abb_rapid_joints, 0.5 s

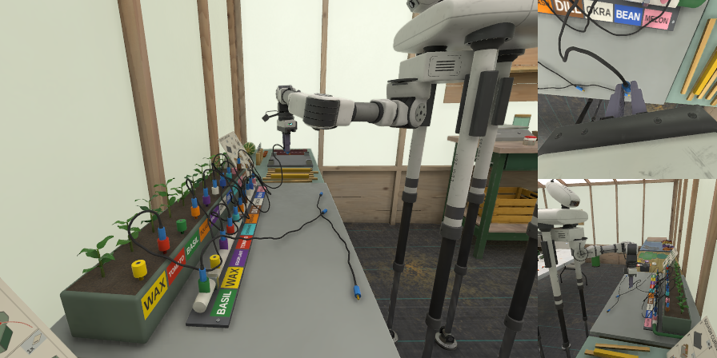R joints -37 92 80 114 -97 -99 -98, 652 -152 217, -2 0 -100, 34 -94 -1, 13. Torso joints 685. Base. Camera 630 975 413, 9 -96 -28, -100 -8 -2
MoveAbsJ [-37.0,91.9,79.7,114.3,-97.3,-98.9,-97.7], vmax, fine, tool0;
g_MoveTo 12.7;
Set_torso [684.8];
Set_base [0.0,0.0,0.0];

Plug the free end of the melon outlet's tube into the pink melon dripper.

MoveAbsJ [-37.1,95.0,79.7,111.0,-85.5,-94.9,-76.5], vmax, fine, tool0;
g_MoveTo 0.0;
